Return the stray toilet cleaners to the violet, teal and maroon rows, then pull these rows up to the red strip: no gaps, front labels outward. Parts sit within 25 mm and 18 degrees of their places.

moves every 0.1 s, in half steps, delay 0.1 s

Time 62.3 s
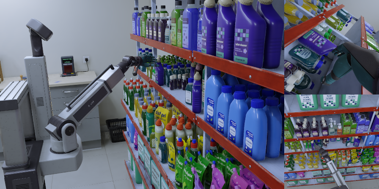C515 R530580742599514505495501600086t515500623i521600620m504602623r487600619l472598600e468583697

R543498456501512490500t500499499i500497501r500496500l500498501
R548498452500512493500t500502499i500497501m500496499r500496500l500495503
R560500445501512494500i500496501m500496499l500496502
R570500435501512494500i500496501m500496500
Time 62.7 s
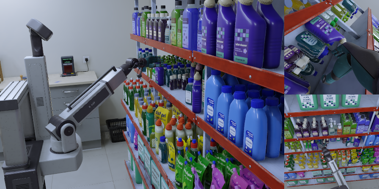C515 R542580730600507495505500600081t515501622i521597621m504597623r488595619l472595602e474585692

R576502429500512496500t500508500i500495501m500498500l500499501
R576502427501512497500t499500500i500501500m500498500
R574502423500510500500t500499500i500499500m500499500
R571502418500508500500t500496500
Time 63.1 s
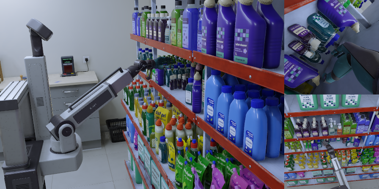C515 R559580714599505487513500599076t515503622i521595622m504594623r488594619l472594602e487586682

R566502414500502500500
R562504412500494500500
R560504416500494500500
R556504425
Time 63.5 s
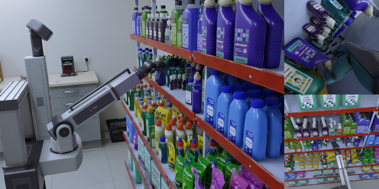C515 R573580696599505488512500599077t515501622i521593622m504594623r488594619l472594602e499586666

R553504442500502500500
R547502458500506500500
R528502477
hold
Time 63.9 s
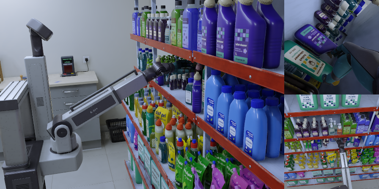C515 R582581686599505486514500599077t515501622i521593622m504594623r488594619l472594602e507586659

hold
hold
R502500499
hold
R511500495500504500500
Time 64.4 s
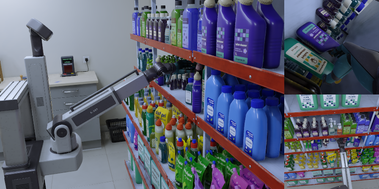C515 R582581686599505486514500599077t515501622i521593622m504594623r488594619l472594602e507586659

R526498488500510500500
R533498485500516500500
R535498487500518500500
R530496490500518500500
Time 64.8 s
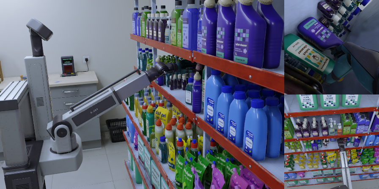C515 R587581684597505477523500597077t515501622i521593622m504594623r488594619l472594602e512585662

R523496492500518500500
R518496495500516500500
R515496497500514500500
R509496496500510500500
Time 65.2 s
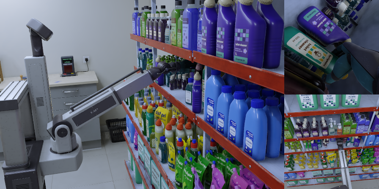C515 R592580682593505464536500593077t515501622i521593622m504594623r488594619l472594602e515584667

hold
hold
R502500499
Rt500503500i500489501m500496500r500496500l500497501
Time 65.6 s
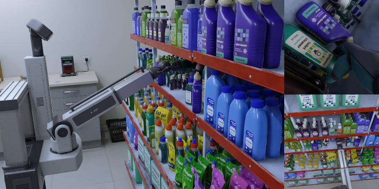C515 R593579682593505462538500593077t515501622i521593622m504594623r488594619l472594602e515584668

Rt500505500i500487501m500495500r500495500l500496502
Rm500495500r500495500l500497501
Rt500502500i500498500m500495500r500495500
Rt500499500m500495500r500495500l500497501
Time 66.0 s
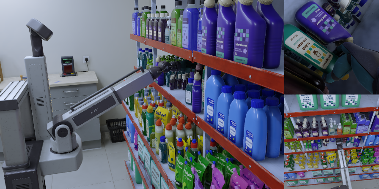C515 R593579682593505462538500593068t515504622i521585622m504587623r488588619l472591604e515584668

Rm500495500r500495500l500496501
Rm500495500r500495500
Rm500495500r500495500
Rt500502500i500495501m499500500r500494500
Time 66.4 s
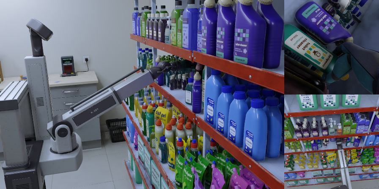C515 R593579682593505462538500593067t515502622i521585622m504583623r488582619l472587605e515584668

Rt500514500i500489501m500498500r500495500l500497501
Rt501526498i500484500m500495499r500497500l500494502
Rt501533495i500481498m501492498r500496500l500493502
R501496497i500480498m500492499
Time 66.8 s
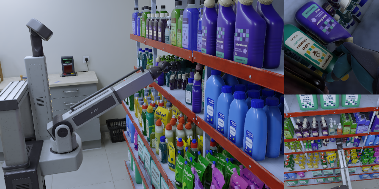C515 R593579682593505462538500593062t516505623i521583623m504582622r487581620l472581607e515584668

R501490497t501533494i500478498m500490499l500495501
R502488499r500495499
hold
hold
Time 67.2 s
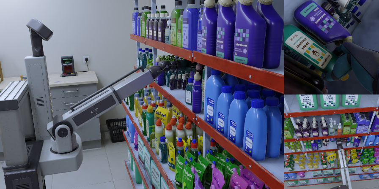C515 R593578682593505462538500593061t518506623i522583623m504581623r487580619l472577607e515583668

Rt497533493i498478498r501496500l501500500
hold
R503496498500498500500
R511492498500494500500t496532493l501498500
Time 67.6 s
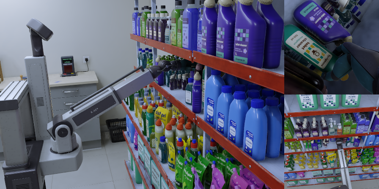C515 R593578682593505463537501593061t518506623i521583623m504581623r488580619l472578607e515583668

R519492500501492502500
R522494500500490504500
R517500501500490504500t495532493l501500500
R509510499
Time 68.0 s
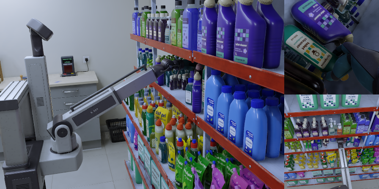C515 R597578683595508470530501595061t518506623i521583623m504581623r488580620l473578607e520581665

R503512498
Rt494532493l500498500
R501502497t497517498i500489500m501496499r500497500l500499500
Rt501500500i501500500m501500500r500499500
Rt501499500m500501500r501500500l501500500
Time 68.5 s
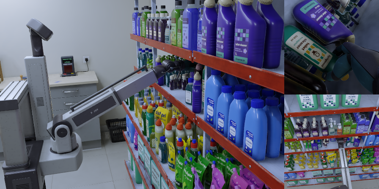C515 R597579683595508470530501595065t517504624i522585623m504583623r488581620l472578607e520582665

R502502499498500501500i500501500r500501500l501501500
Rt501500500m500501500r500501500l501502500
Rt501499500i500501500m500501500r500502500l501502500
Rt501496499i500504500m500505500r500506500l500505499
Rt499496499i500507499m500509500r500511500l500508498
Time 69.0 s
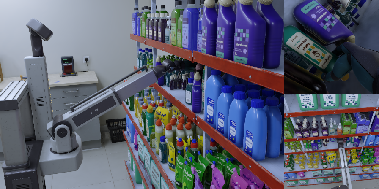C515 R598579683595508470530502595069t518502623i521587623m504585623r488584620l473581607e520582665

Rt498497499i500510498m500509500r500511500l500512496
Rt498499499i499508498l500510496
Rt498501500
Rt499501500i500499501
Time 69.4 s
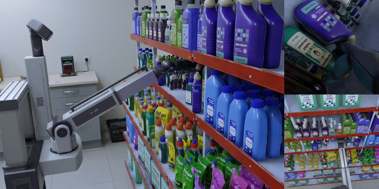C515 R598579683595508470530502595081t516500622i521598621m504594623r488594620l472593603e520582665

Ri500496501
hold
R501500497t500501500
hold
hold
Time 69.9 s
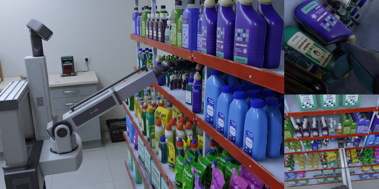C515 R597579683595508470530502595083t515499622i521596621m503596623r488597620l472595602e520582665

Rt500497500i500502500m500503500r500503500l500502499
Ri500503500
hold
Ri500501500
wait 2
R499502498501494502500
R497504499501486502500
R494504499500482500500
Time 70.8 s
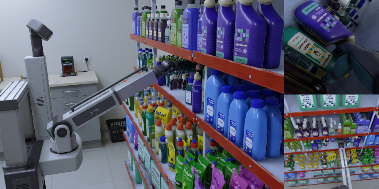C515 R597580683597509476524502597084t515498622i521597621m503596623r488597620l472596601e521582663

R490504499500482500500
R486504497502482499500
R483502496502480499500
R475502497501478502500
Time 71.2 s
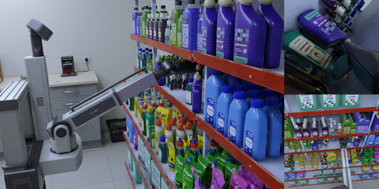C515 R593581684599508491509501600084t515498622i521597621m503596623r488597620l472596601e520584656

R462500501501476502500t500499500i500501500m501502500r500502500l500502499
R449498509499476503500
R441500519500478504500t500498500i500502500m500503500r500503500
R448506527500484507500t500497500i500502500m500503500l500502499
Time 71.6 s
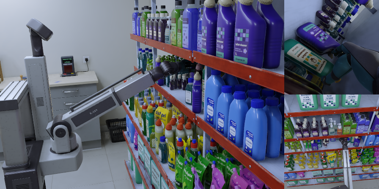C515 R581581687599511508492501600087t515496622i521598621m504599623r487600620l472598600e513583651

R462512529501490509500r500502500
R476518532501494509500t500497500i500503499m500503500r500502500l500502499
R487524535500496507500r500502500
R496526531500496507500t500498500i500503499m500503500r500503500l500502499
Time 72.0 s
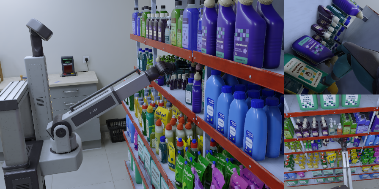C515 R576585694598516512488500599093t515493622i521601620m504602623r487602620l472600600e509585655

R502522525500496507500
R503514515t500499500
hold
hold
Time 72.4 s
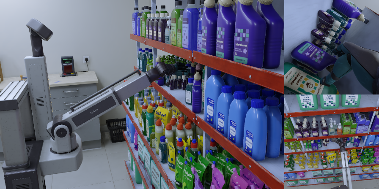C515 R576588698597519514486500599093t515491622i521602619m504604623r487605620l472601599e510586658

hold
R509504506t500499500i500501500m500501500r500501500
R519510514498500501500
R529516519499500503500t500499500
R536520519499502503500
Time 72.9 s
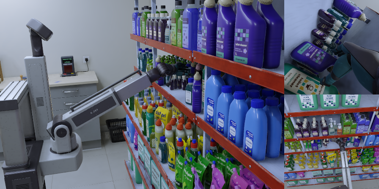C515 R580590701597520514486500599093t515490622i521603619m504604623r487606620l472601599e514587660

R539518513
R534516504501502502500
R519508500501502502500
Rr500503499
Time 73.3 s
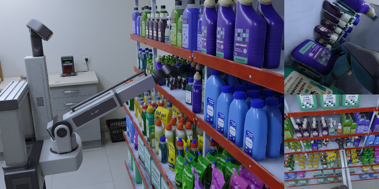C515 R586593703597521512488500599093t515490622i521603619m504604623r487606619l472601599e520589663

hold
Rt500501500i500498501m500499500r500499500l500499501
R502500499t500505500i500496502m500496500l500497502
Ri500499501
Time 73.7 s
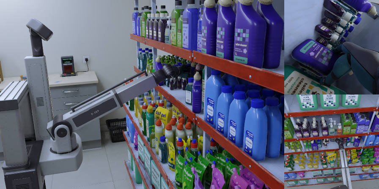C515 R586593703597521512488500599093t515492622i521602619m504603623r487606619l472600599e520589663

Ri500501500m500496500l500497502
Rt500504500m500496500l500496502
Rt500504500l499500500
Rt500504500m500501500l500501500
Rt500504500
